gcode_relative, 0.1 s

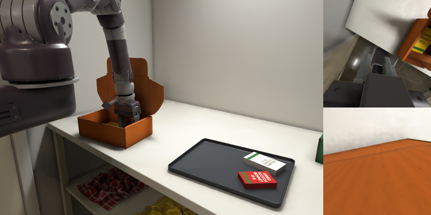R 481 -40 20, 9 -1 -100, -2 -100 0, 59. L 403 246 181, -1 0 -100, 16 -99 0, 31. Base. Camera -203 -615 362, 82 51 -27, 53 -85 -1

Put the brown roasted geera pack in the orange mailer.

T1 G91 G1 X0.4 Y0.0 Z-0.1 A0.0 B0.0 C0.0 S49.0
